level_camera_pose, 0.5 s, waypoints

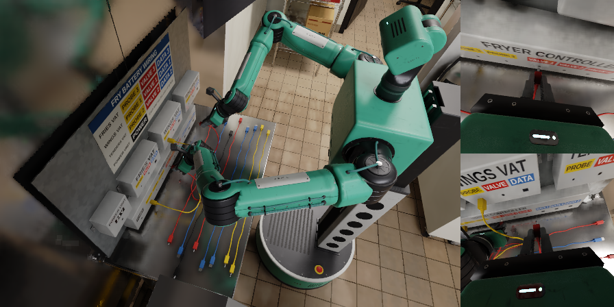R -65 834 799, -60 79 17, 28 1 96, 14. L -187 982 665, -58 79 17, 29 0 96, 14. Base. Camera 1043, 4 79 61, 100 -5 0
R484709450440579517528501596014 L453745416442579517529500596014 B500500500

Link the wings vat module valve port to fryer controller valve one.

R484708450441579517528501596000 L451745417442580517528500596000
